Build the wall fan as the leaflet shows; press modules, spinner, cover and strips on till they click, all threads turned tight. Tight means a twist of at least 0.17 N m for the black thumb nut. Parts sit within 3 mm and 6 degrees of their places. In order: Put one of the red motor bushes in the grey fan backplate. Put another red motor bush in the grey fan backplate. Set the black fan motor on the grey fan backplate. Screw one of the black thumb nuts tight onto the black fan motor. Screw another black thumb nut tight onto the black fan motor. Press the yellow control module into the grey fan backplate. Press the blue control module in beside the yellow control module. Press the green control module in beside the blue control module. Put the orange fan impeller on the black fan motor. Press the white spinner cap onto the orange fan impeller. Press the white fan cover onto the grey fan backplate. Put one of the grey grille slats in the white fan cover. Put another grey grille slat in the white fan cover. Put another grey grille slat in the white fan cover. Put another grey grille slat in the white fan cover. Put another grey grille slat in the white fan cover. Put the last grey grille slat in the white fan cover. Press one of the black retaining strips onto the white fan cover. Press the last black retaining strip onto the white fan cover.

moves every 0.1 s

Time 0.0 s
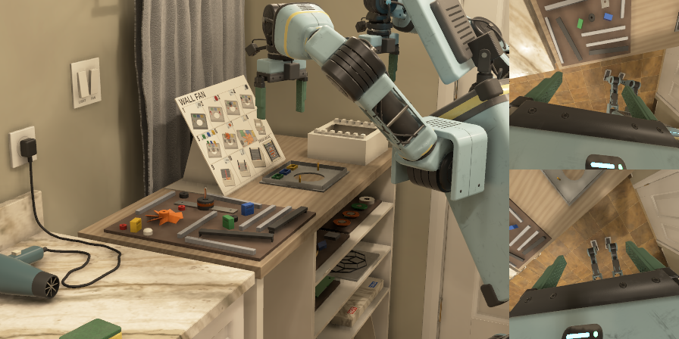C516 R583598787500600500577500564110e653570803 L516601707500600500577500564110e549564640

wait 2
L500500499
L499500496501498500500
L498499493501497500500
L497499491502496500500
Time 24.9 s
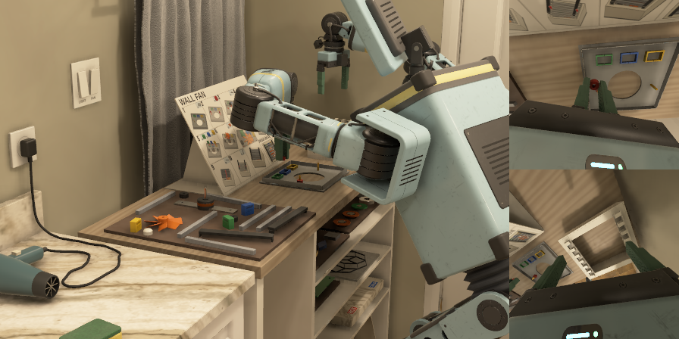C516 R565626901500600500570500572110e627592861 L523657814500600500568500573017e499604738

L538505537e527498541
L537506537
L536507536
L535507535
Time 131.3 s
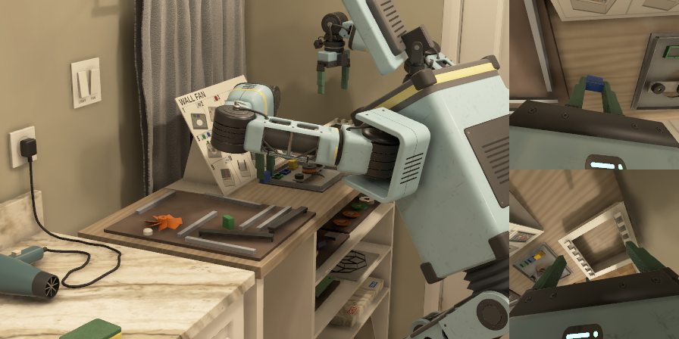C516 R565626901500600500570500572110e627591861 L509660781500600500565500576029e488609704

L515499550500494500500
L515501549501494500500
L515502549501493501500
L514502549501493501500e518497546
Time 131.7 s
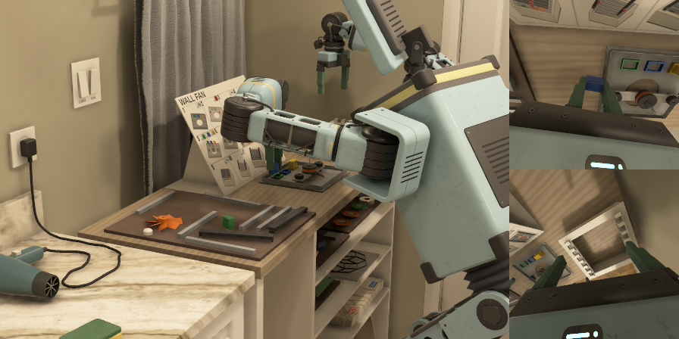C516 R565626901500600500570500572110e627591861 L516660803500600500557500582029e493608726

L514503549501494500500e521498546
L514504548500494500500e524501545
L514505546500495500500
L512506540501495501500
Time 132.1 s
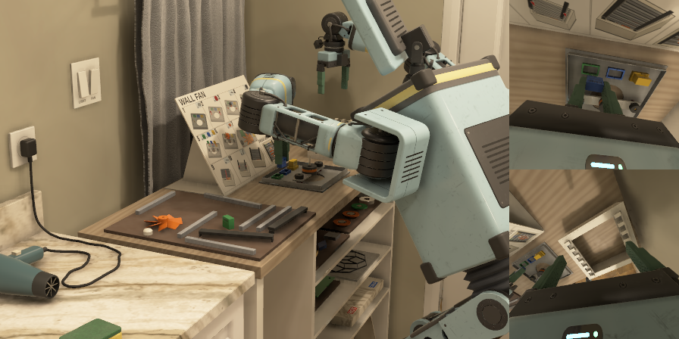C516 R565626901500600500570500572110e627591861 L522662823501600499550500586029e504609746

L509508533501496501500
L505510523501497500500
L503511514
L501507506
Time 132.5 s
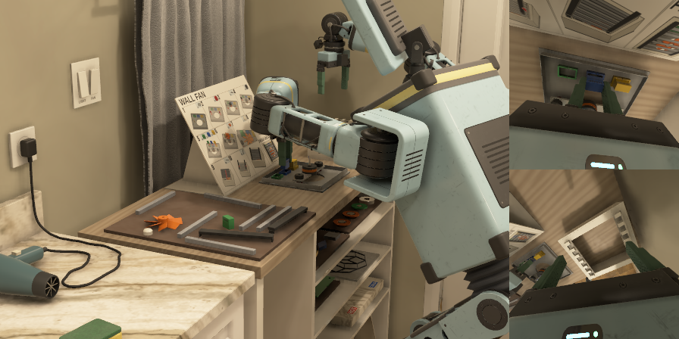C516 R565626901500600500570500572110e627592861 L524666832501600500547500588029e511612756

hold
hold
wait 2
L501501500
L501502500
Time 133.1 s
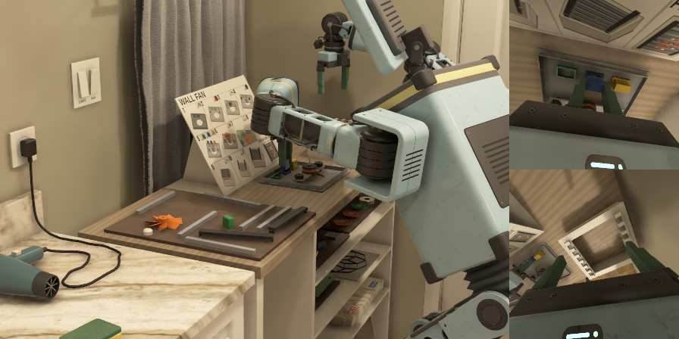C516 R565626901500600500570500572110e627592861 L524666832501600500547500588029e511612756

L501503499500500501500
L501504499
L500504500
hold
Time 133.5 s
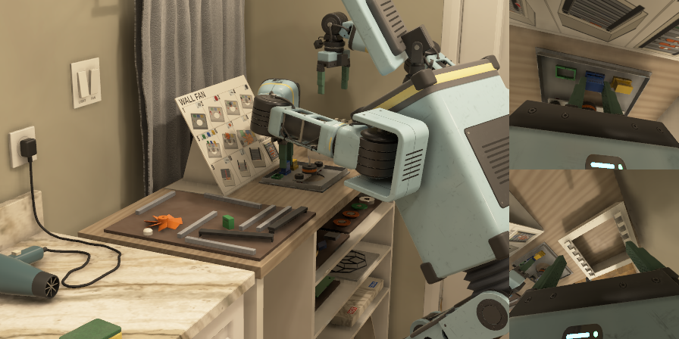C516 R565626901500600500570500572110e627592861 L525668832500600500547500588029e511613756

hold
hold
L500502500
L501504500
L500505500
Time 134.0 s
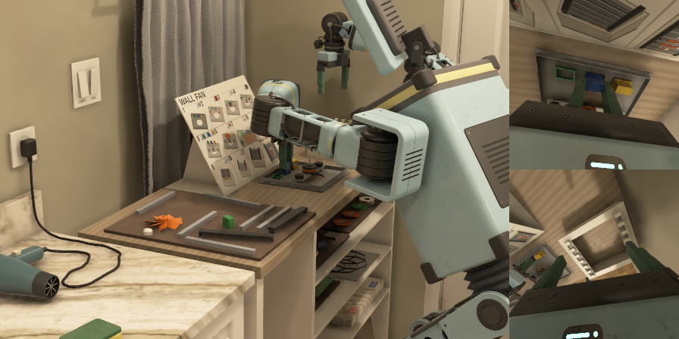C516 R565626901500600500570500572110e627592861 L525668832499600500547500588029e511613756

L501507500
L501508500
L501509500
L501510500
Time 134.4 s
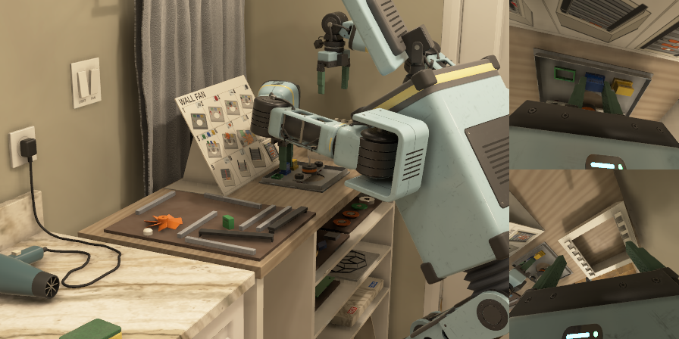C516 R565625901500600500570500572110e627592861 L524669832499600501547500588029e511614756

hold
hold
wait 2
L501503500
L501502500500500499510
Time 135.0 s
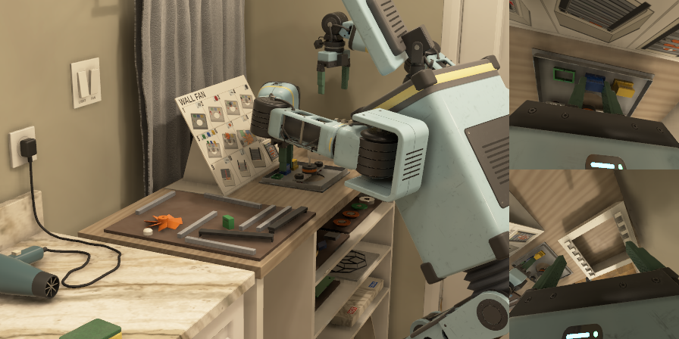C516 R565626901500600500570500572110e627592861 L524670832499600500547500588029e511614756

L501501500500500499509
L500500500
hold
hold
hold
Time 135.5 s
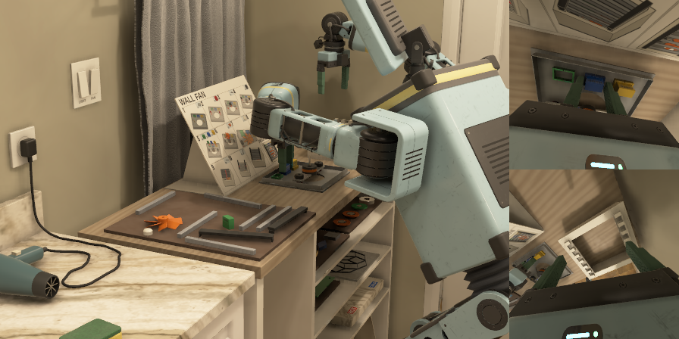C516 R565626901500600500570500572110e627592861 L525670832500600500547500588038e511615756

L500491500e501492500
L500481499499500500500e502486499
L499473497
L497471492500501500492
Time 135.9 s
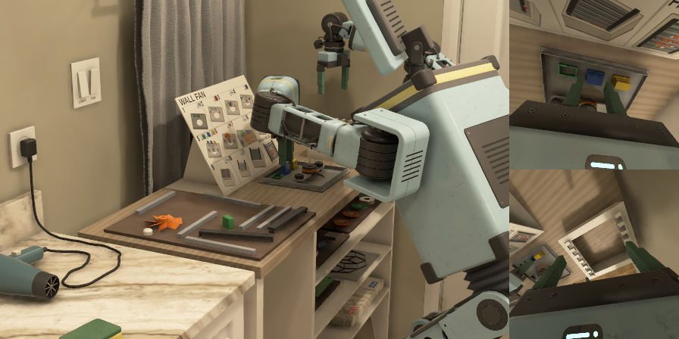C516 R565626901500600500570500572110e627592861 L525663832500600500547500588038e511610756

L491476476500503500500
L486486460500505500500
L483493451500506500500e469494455
L482495450500506500500e473493455
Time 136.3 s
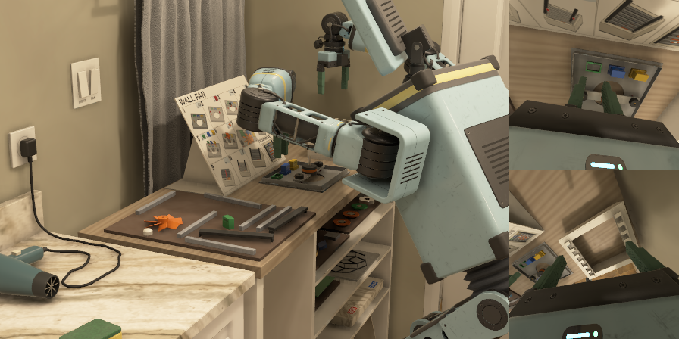C516 R565626901500600500570500572110e627591861 L519656817500600500553500585030e501606742

L483496451499506500500
L483498451499506499500
L483498451499506499500
L483499450499506499500
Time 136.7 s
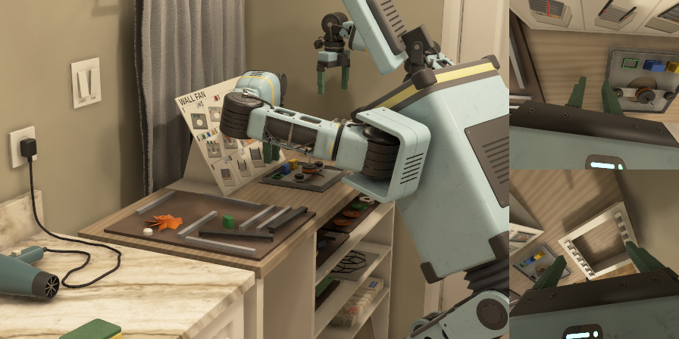C516 R565626901500600500570500572110e627591861 L512655796500600500560500580030e492606721

L483500450500506500500e489502449
L483500450500506500500
L483500450499506500500
L483500451499506500500
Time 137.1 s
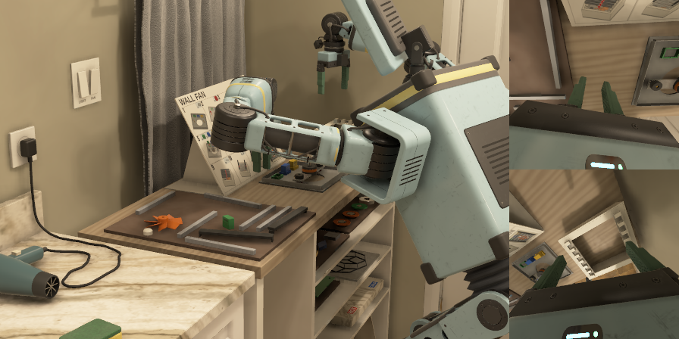C516 R565626901500600500570500572110e627592861 L505654774500600500567500574030e489608698

L483501451499505500500
L483501451499505500500e506506449
L483502451500506499500e510506449
L483502452500506499500
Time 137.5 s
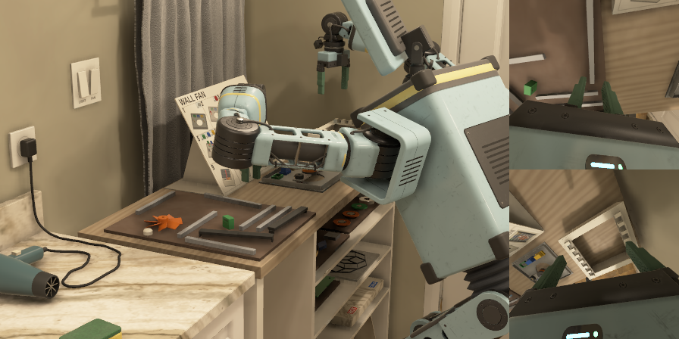C516 R565626901500600500570500572110e627592861 L498655752500600500573500568030e491611676

L483503451499506500500
L483503451499506500500
L484503453500506500500
L485504455500505500500
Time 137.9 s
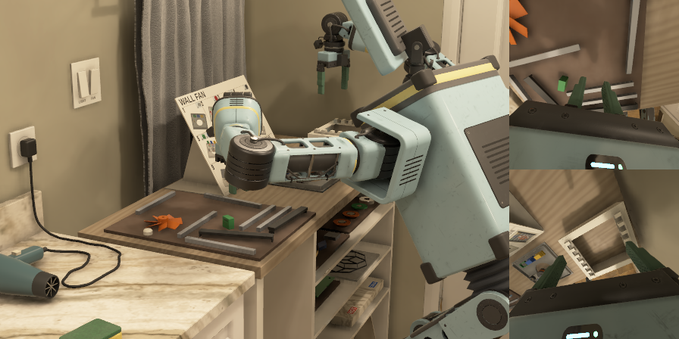C516 R565626901500600500570500572110e627592861 L490656731500600500579500561030e499616656

L486506460499504501500
L488507467499504501500
L492507477500503500500
L494507484500502500500
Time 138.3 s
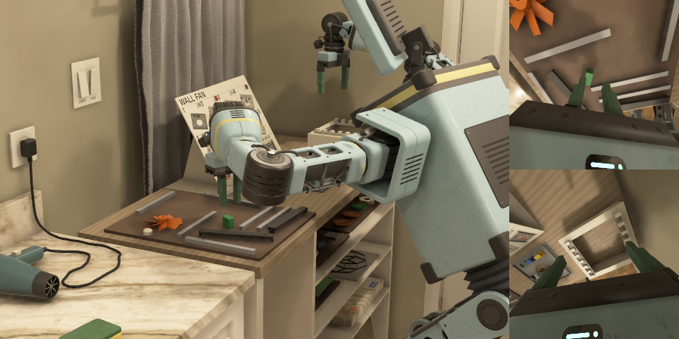C516 R565626901500600500570500572110e627592861 L486659716500600500583500556030e508620644

L497505492
L499502498
hold
hold
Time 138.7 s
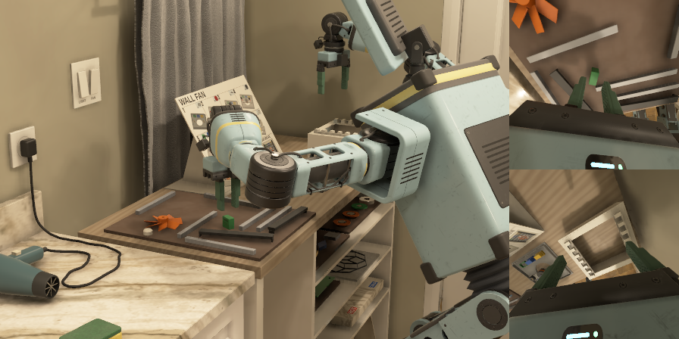C516 R565626901500600500570500572110e627592861 L485660714500600500583500555030e509621643

L500505500
L500511499
L500515499
L501515500
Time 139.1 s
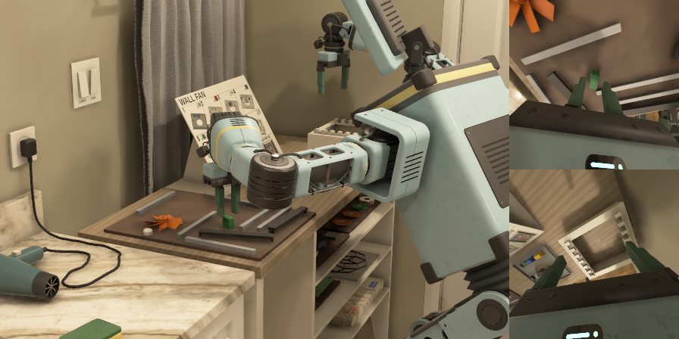C516 R565626901500600500570500572110e627592861 L485665714500600500583500556030e509621642

L501513500
L500510500
L500507500
L500504500
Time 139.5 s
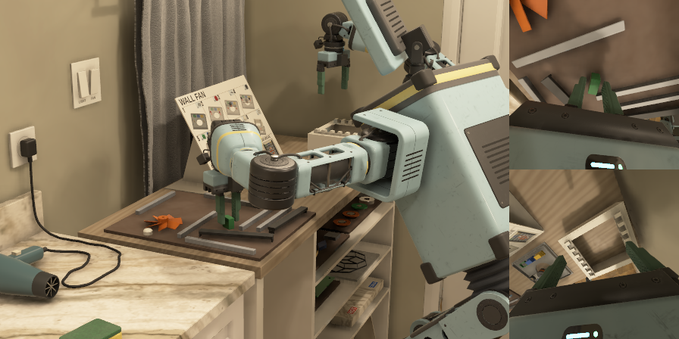C516 R565626901500600500570500572110e627592861 L485669714500600500583500556030e510622642

hold
hold
L500500500500500500470
hold
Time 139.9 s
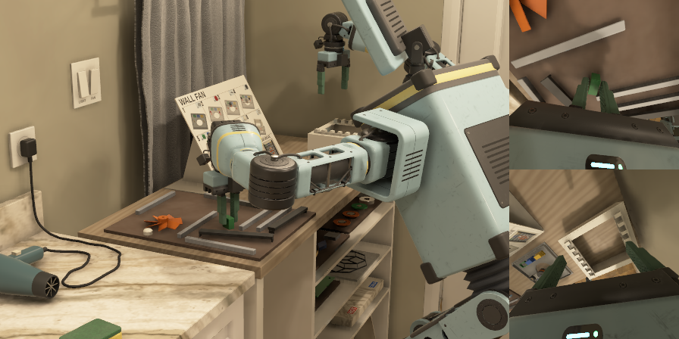C516 R565626901500600500570500572110e627592861 L485669714500600500583500556016e510622641

hold
hold
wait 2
L502494505500502500500
L504489512500504500500
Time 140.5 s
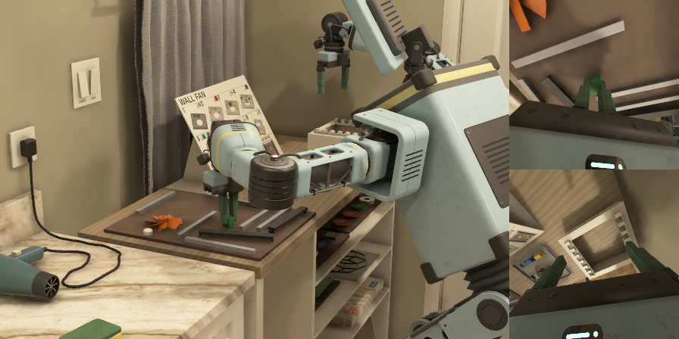C516 R565626901500600500570500572110e627592861 L485669715500600500584500555015e509621642

L507488523500506500500
L510491533500509499500
Re500500500 L513493541500512499500e476490534
L515494547500513500500
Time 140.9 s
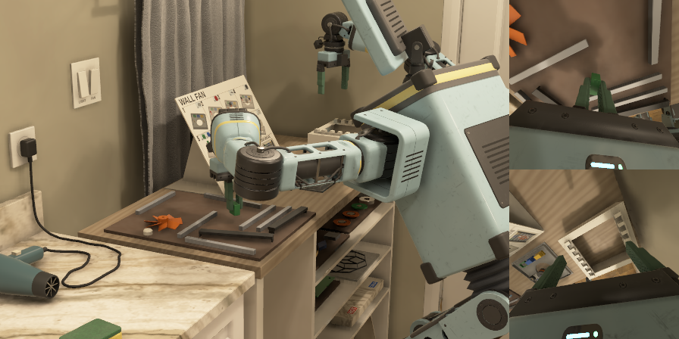C516 R565626901500600500570500572110e627592861 L489664728501600499590500543015e501619653

L515494549500514500500
L516496550501515500500
L516497550501515500500
L515498549501514500500e487490549
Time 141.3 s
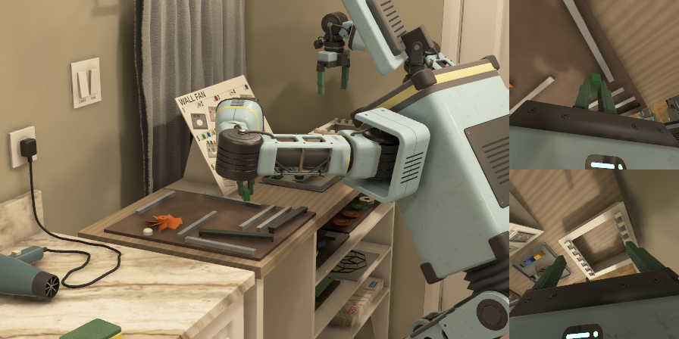C516 R565626901500600500570500572110e627592861 L496662750500600499598500522015e491615673

L515498549500514500500e490488551
L516498550501514500500
L516499549501514500500
L516500549501514500500
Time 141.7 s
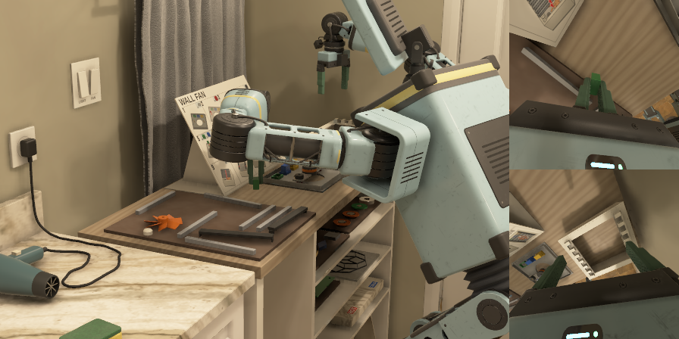C516 R565626901500600500570500572110e627591861 L503662772500600499600500501015e488611696

L515500550500515500500
L515500550500515500500e506496551
L516501549501514500500e510495548
L516501549501514500500
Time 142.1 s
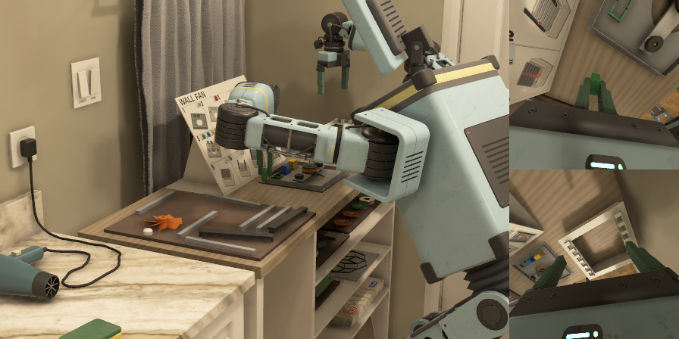C516 R565626901500600500570500572110e627592861 L509662793501600499598499479015e491610719

L515503548501514500500
L514504546501513501500
L512505540501511501500
L510506533501510500500
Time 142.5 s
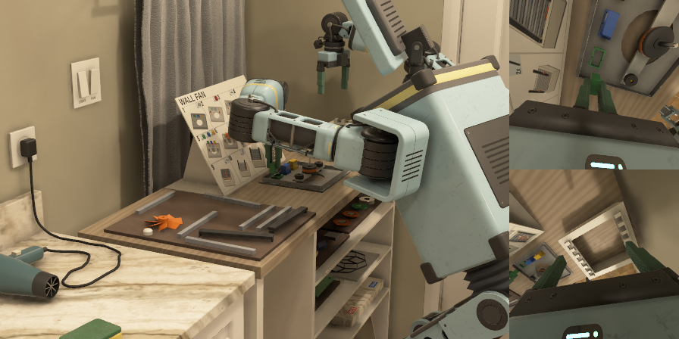C516 R565626901500600500570500572110e627592861 L516663813500600499592500460015e498612738

L506509523501507500500
L504510514500504500500
L501507506
hold
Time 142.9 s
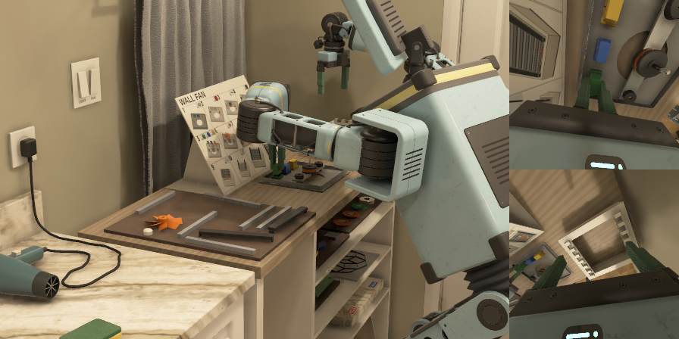C516 R565626901500600500570500572110e627592861 L518667820501600499589499454015e502614745

hold
hold
hold
L501501499
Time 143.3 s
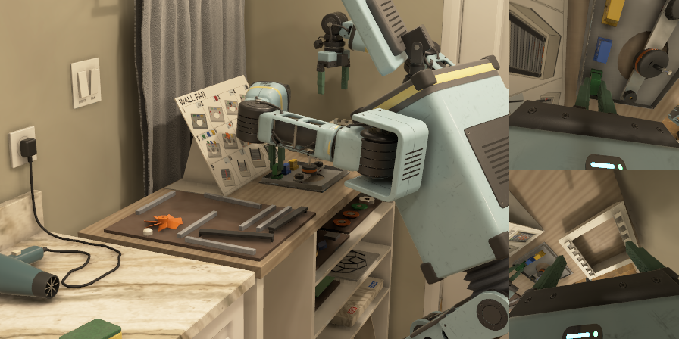C516 R565626901500600500570500572110e627592861 L517667820500600499589499454015e502614745

L502503498
L501504498
L500503499501500500500
L500502500
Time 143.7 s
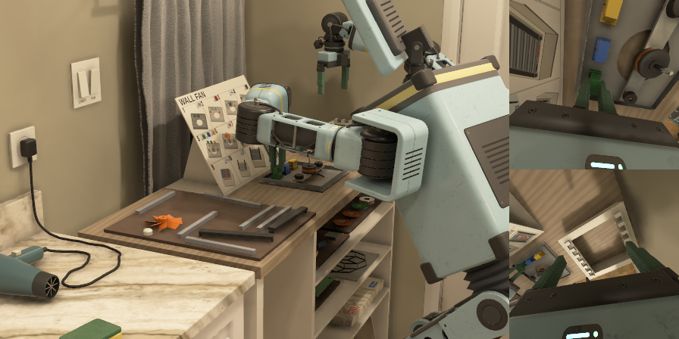C516 R565626901500600500570500572110e627592861 L518668820500600500589500454015e501615744

hold
hold
L500502500e501497502
L500504500
L500506500
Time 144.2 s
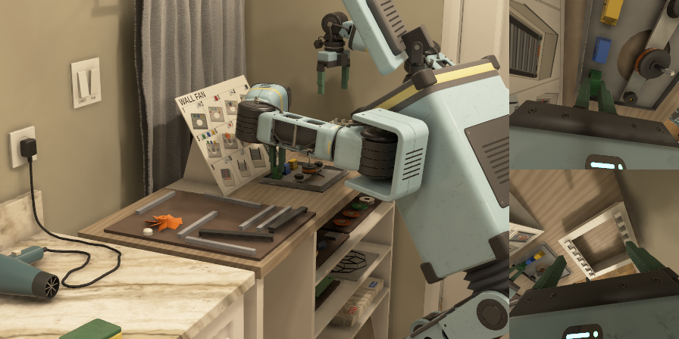C516 R565625901500600500570500572110e627591861 L518668820500600500589500454015e501614744

L500507500
L500508500
L500509500
L500510500
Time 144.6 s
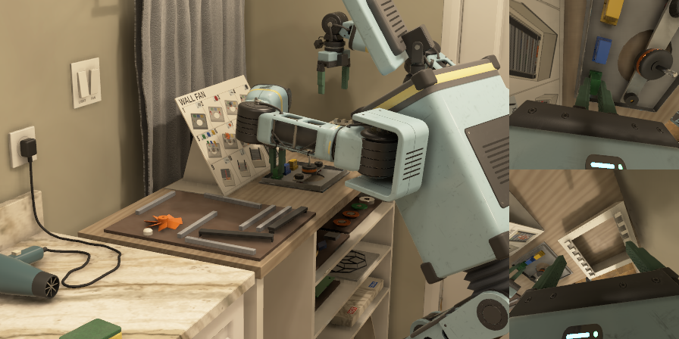C516 R565625901500600500570500572110e627591861 L518669820500600501589500454015e501615744

L500509500499500500500
hold
hold
L500504500
L500502500500500500510
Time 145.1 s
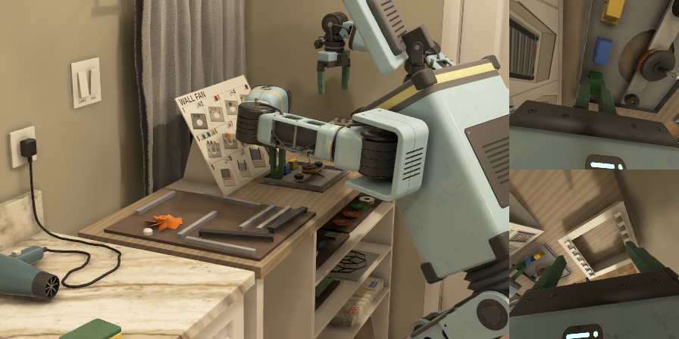C516 R565626901500600500570500572110e627591861 L518670820500600500589500454015e501615744

L500502500500500500509
hold
hold
hold
hold
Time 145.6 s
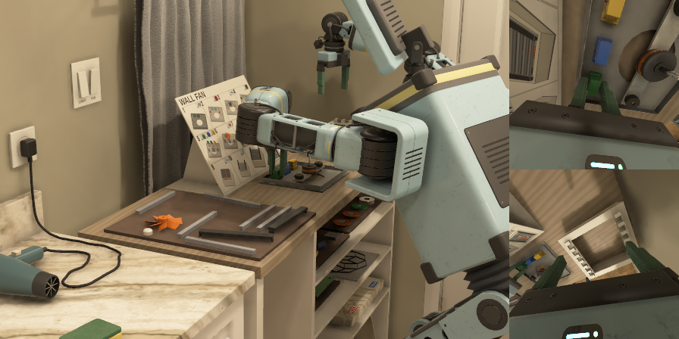C516 R565626901500600500570500572110e627591861 L518671820500600500589500454024e501615744

L500490500
L499481498500500500516
L492477489
L484479479
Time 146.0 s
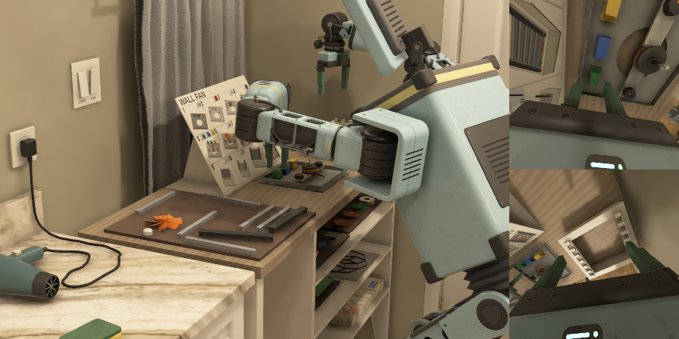C516 R565626901500600500570500572110e627591861 L517664818500600500589500454040e500613742

L476484467e483490467
L471488460e480492458
L468491456e481496455
L468494455e484501454
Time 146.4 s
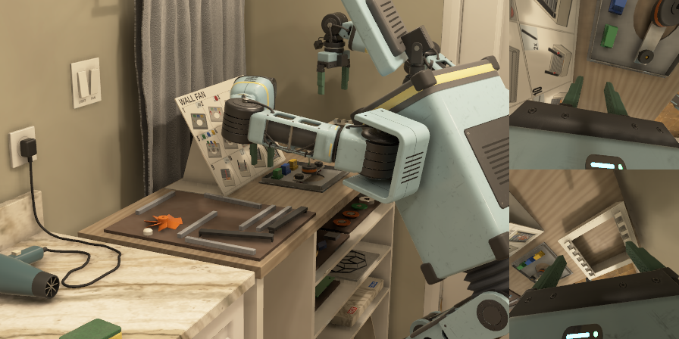C516 R565626901500600500570500572110e627592861 L505659801500600500589500454040e493610725

L468494456e488500456
L468497456e491500456
L467496456
L467496456
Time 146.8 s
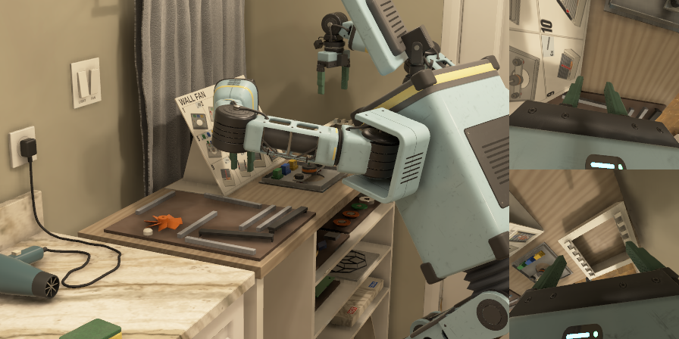C516 R565626901500600500570500572110e627592861 L491656782500600500589500454040e488610705

L467497455
L468498456
L468499456e503503462
L468499455e505501463
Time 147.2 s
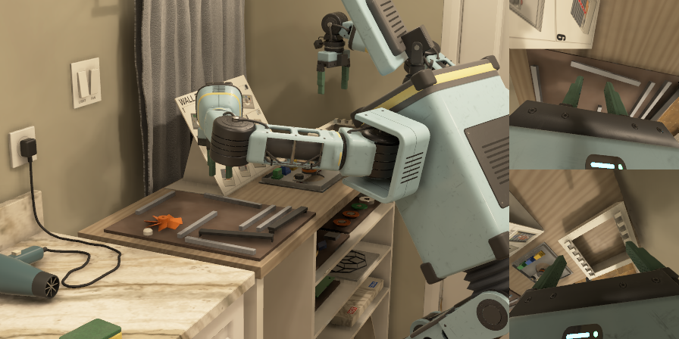C516 R565626901500600500570500572110e627592861 L477655762500600500589500454040e489612687

L467499455e506504465
L467500456e507505468
L468501456e508504471
L468502455e508503474
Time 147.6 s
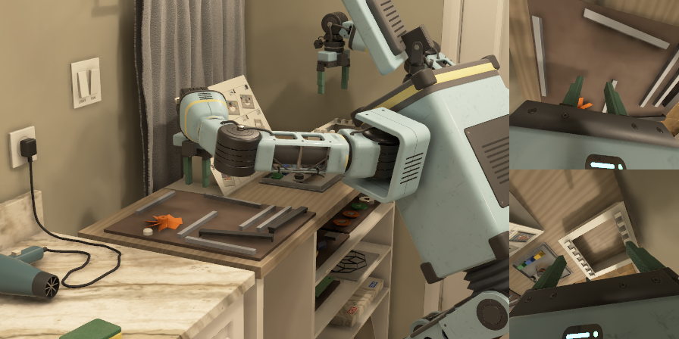C516 R565626901500600500570500572110e627591861 L463655743500600500589500454040e492614672

L468503456
L469503459
L474505464
L479506470
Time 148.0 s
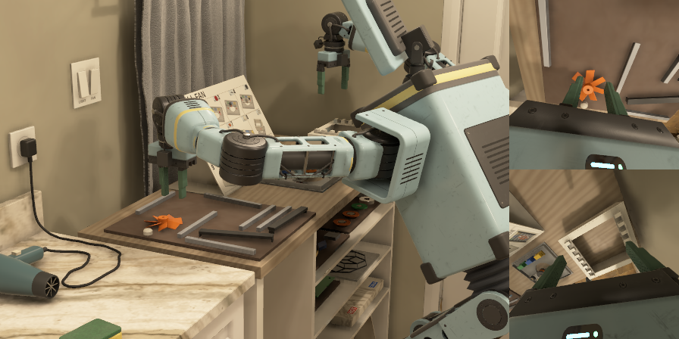C516 R565626901500600500570500572110e627592861 L450657725500600500589500454040e495616664

L484508478
L489509486
L495506493
hold
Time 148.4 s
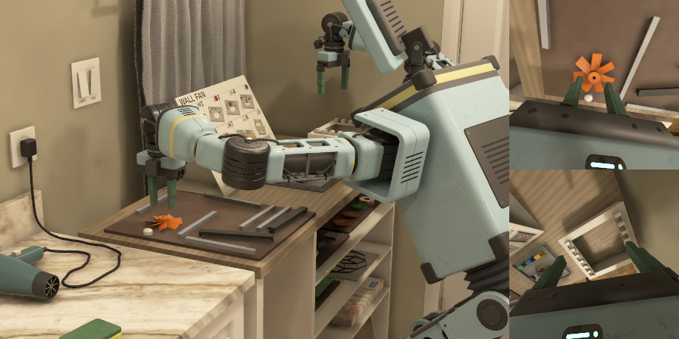C516 R565626901500600500570500572110e627592861 L445660718500600500589500454040e496617661

L500500500
hold
hold
L500505500
L500510500
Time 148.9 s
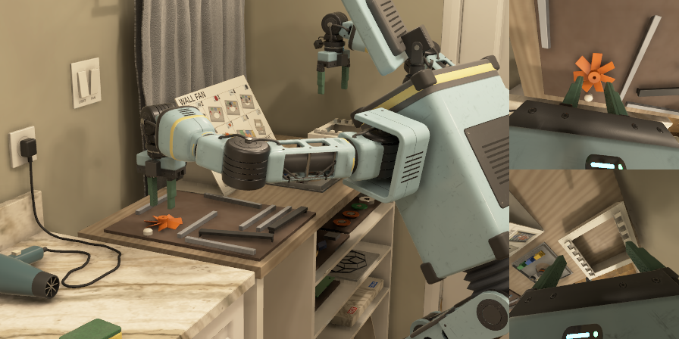C516 R565626901500600500570500572110e627592861 L445661718500600500589500454040e496617661

L500513500
L500514500
L501513500
L501510500
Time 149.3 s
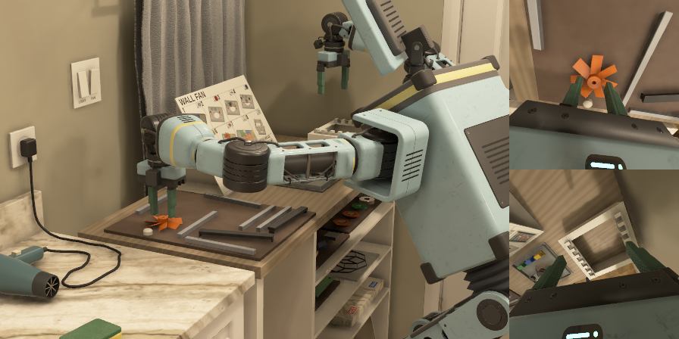C516 R565626901500600500570500572110e627592861 L445667718500600500589500454040e496619661

L500506500
L500504500
hold
hold
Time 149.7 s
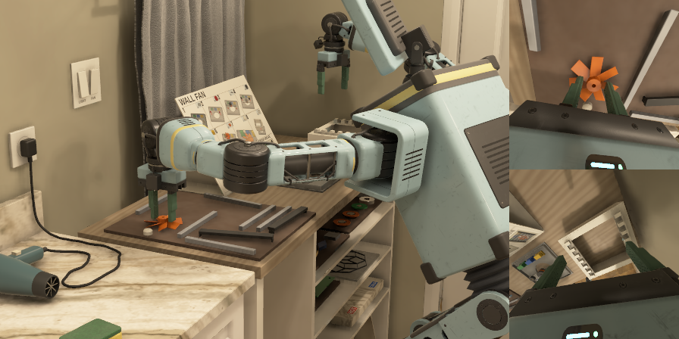C516 R565626901500600500570500572110e627592861 L445669718500600500589500454040e496619661

L500500500500500500460
hold
hold
hold
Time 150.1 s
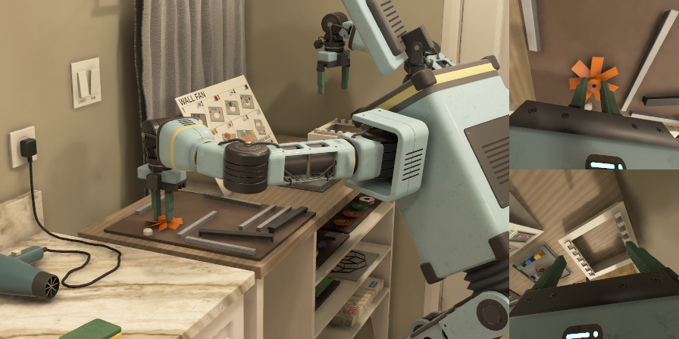C516 R565626901500600500570500572110e627592861 L445669718500600500589500454023e496619661

hold
hold
L502493503
L506486507
L514483516500499500500
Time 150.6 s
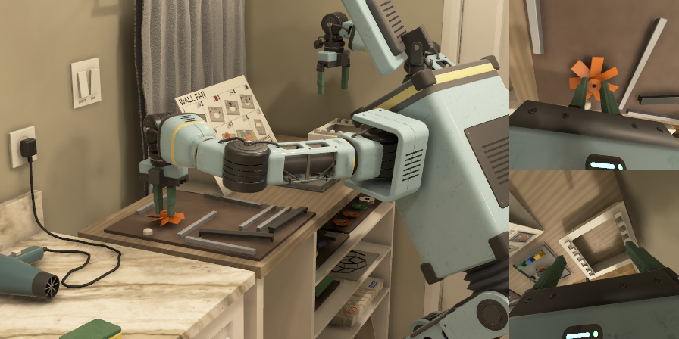C516 R565626901500600500570500572110e627592861 L447665720500600500589500454023e496619661

L522485524500498500500e497493506
L529486531500497500500e495493509
L533487535500497500500e495494513
L534489537500498499500e494495517
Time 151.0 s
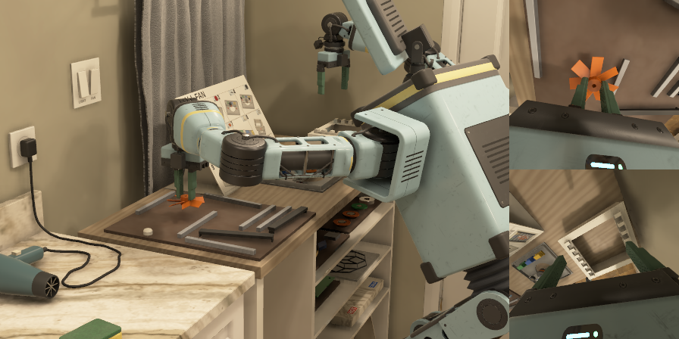C516 R565626901500600500570500572110e627591861 L460659734499600500591500458023e495616665

L534489538500497499500e494492520
L535491537500497499500
L535492537500497500500
L535493537500497500500
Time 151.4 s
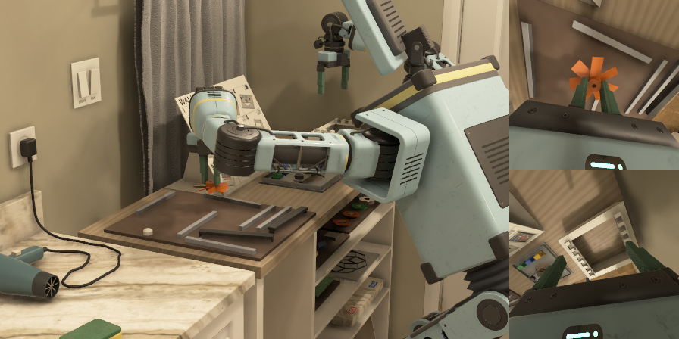C516 R565626901500600500570500572110e627592861 L475655750499600499592500462023e491613675

L535493538500498499500
L535493538501498499500e495490533
L535494538501497500500e496490535
L535494538500497500500e498489537
